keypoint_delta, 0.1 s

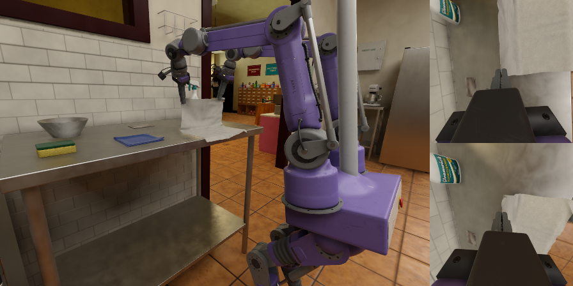R 24 36 1159, -28 91 29, 64 41 -65, 2. L -152 48 988, 0 85 53, 64 40 -65, 2. Camera 1102, 0 25 97, 100 -2 0

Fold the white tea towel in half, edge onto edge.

R522504476494494506488492513 L521504478488493512495495505
